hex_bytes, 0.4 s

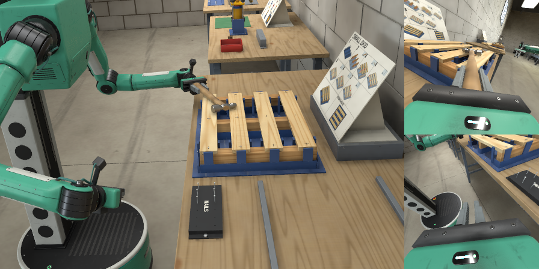R -278 667 1006, 25 46 85, 96 0 -28, 14. L -39 655 1739, 39 -3 -92, -92 -5 -39, 32. Base. Camera 749, -3 45 89, 100 6 0

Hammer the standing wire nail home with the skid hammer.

800800800800800800DFC81F8148007F980692DFFF800800800
